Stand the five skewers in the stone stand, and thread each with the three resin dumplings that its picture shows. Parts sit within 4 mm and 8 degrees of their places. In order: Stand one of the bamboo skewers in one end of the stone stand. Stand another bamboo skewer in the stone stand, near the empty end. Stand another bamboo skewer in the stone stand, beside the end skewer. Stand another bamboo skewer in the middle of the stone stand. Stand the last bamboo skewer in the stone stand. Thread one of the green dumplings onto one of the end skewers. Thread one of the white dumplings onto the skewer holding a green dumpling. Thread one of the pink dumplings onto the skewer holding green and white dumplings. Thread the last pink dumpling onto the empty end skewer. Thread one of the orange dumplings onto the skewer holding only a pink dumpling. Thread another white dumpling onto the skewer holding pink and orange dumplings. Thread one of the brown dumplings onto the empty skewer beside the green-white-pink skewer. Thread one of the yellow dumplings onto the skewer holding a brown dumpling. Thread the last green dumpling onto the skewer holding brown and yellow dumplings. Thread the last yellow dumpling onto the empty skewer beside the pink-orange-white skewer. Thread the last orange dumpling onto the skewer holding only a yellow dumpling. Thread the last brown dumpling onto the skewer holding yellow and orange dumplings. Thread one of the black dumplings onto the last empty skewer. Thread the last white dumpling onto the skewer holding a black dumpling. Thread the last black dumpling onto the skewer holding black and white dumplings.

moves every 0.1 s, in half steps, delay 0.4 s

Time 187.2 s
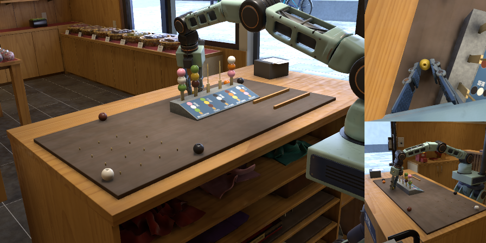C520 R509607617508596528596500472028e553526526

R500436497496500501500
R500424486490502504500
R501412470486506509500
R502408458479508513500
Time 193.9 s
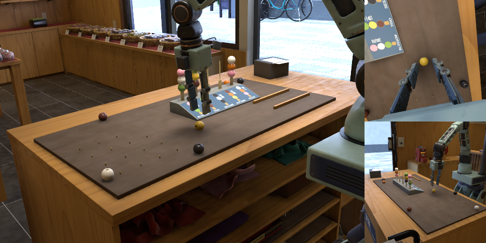C520 R509593531517597515567500426041e561483479

R497516497535500461500
R497514497528500469500
R499512499518500479500
R501506499510500490500
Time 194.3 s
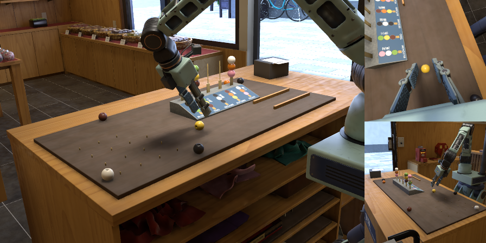C520 R508595530543582538567500426041e547492472

R503502500
hold
hold
R499504501
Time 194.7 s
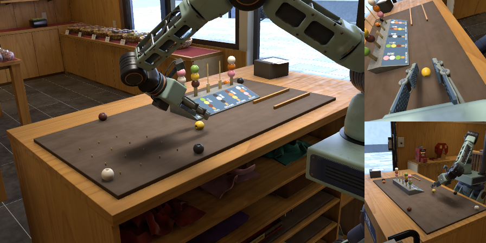C520 R507598529560560553567500425041e534507465

R496506504
R494510506
R497516506
R499526504
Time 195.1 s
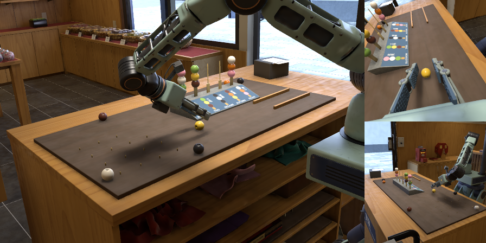C520 R508599529560559554567500425041e534508465

R499530501
R497528500
R500520500
R500512500
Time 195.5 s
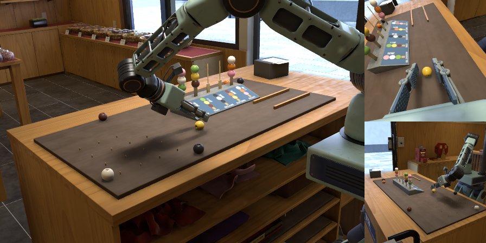C520 R507601530560559554567500425041e533510466

R500506500
hold
R500502500
hold
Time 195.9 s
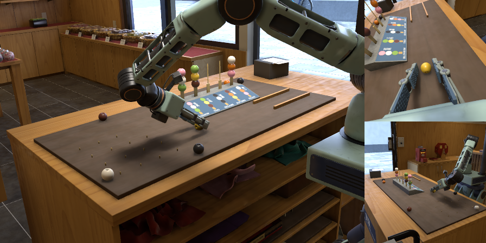C520 R507607531561559554566500425041e531513466

R500500500
R500498500500500500481
hold
R500500500
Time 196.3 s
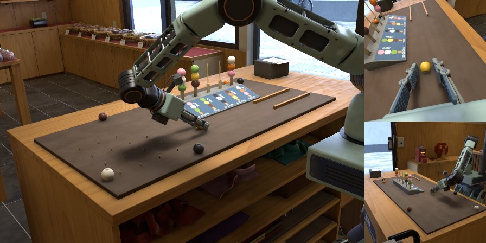C520 R507608531560559554567500425041e530514466

hold
hold
hold
R500500500500500500494
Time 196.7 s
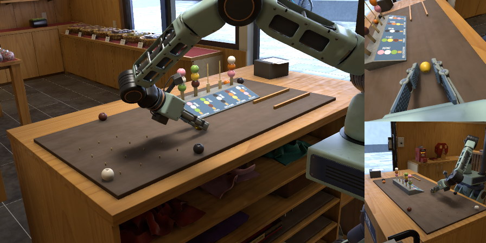C520 R507608531560559554567500425032e530513466

hold
R500498500
R501482501500502503500
R503462506500504506500
R509444520499510518500
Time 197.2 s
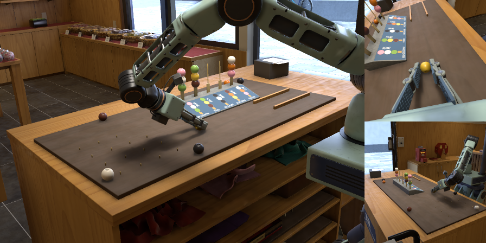C520 R507608531560559554567500425026e530513466

R515438537498520531500
R520440556496526541500
R525452569496528547500
R528460575498530548500
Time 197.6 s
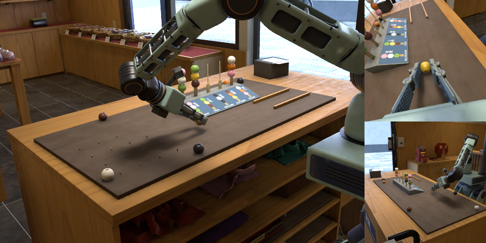C520 R507602531559561553565502424026e532510466

R528462577496530550500
R526464579498528548500
R528462583499530550500
R526462582499530550500
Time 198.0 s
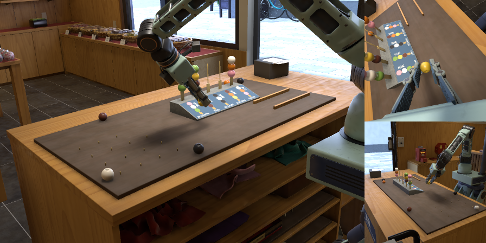C520 R512590544546579541545519413026e545495473

R525460583498528548500
R525458583498528548500
R527454587498530551500
R527452587499528550500
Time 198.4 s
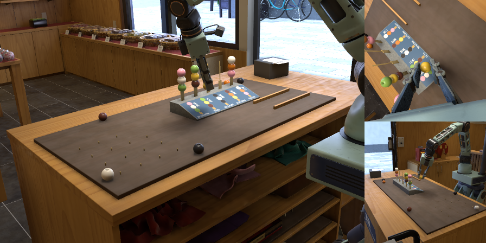C520 R518582562521593531515528405026e560484482

R524454587498528548500
R522458589498530548500
R524466590498528548500
R524482582499526544500
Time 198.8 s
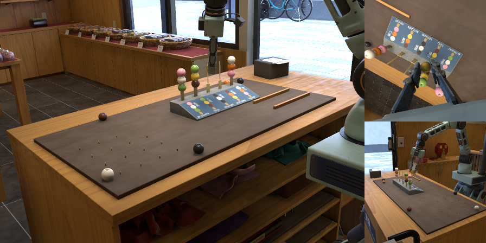C520 R524572581492596527483526405026e573479489

R522500572499522538500
R515516551500516528500
R507522530502510516500
R503516511
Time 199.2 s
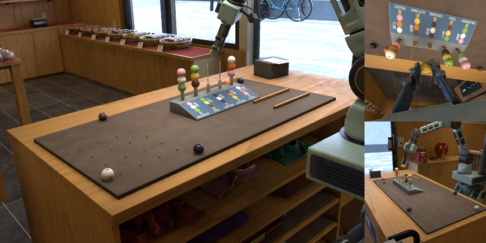C520 R530564602462588530454511412026e584479500

hold
R500500500500500500500
R499500499
hold
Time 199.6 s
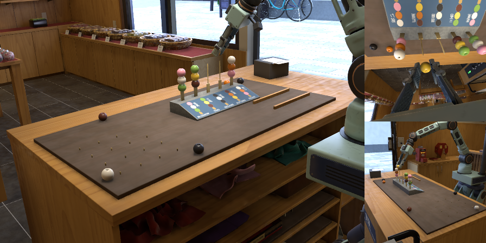C520 R532567610453582534445503416026e587481505

R504502496
R510504493
R511506491
R510508493
R506514494
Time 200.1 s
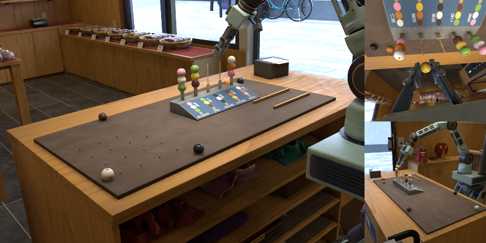C520 R532567610453581534445504416026e587481505

R503516497
R501520499
R501524499
R500530500
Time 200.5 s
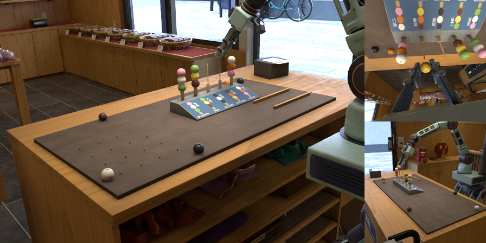C520 R534569608453581534445504416026e588480504

R501534501
R501540501
R500544500
R500544500
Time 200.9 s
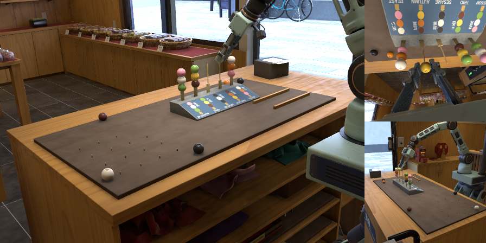C520 R535574608453582534445504416026e588481505

R500540500
R501534499
R500524500
R500512500
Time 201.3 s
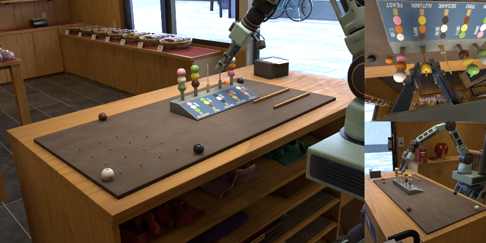C520 R535583608453582534445504416026e588483509

R500508500
hold
R500504500
hold
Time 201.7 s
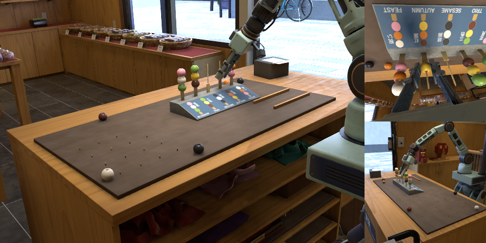C520 R535589608453581534445504416026e587485512

hold
R500502500500500500514
hold
R500500500
hold
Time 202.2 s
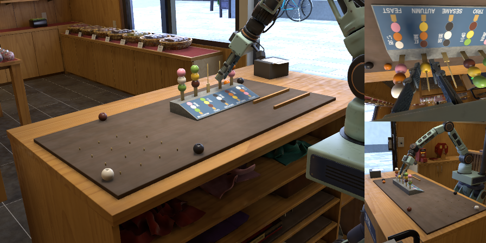C520 R535590608453581534445504416026e587485512

R500496500
R500482500
R500460500
R500432500
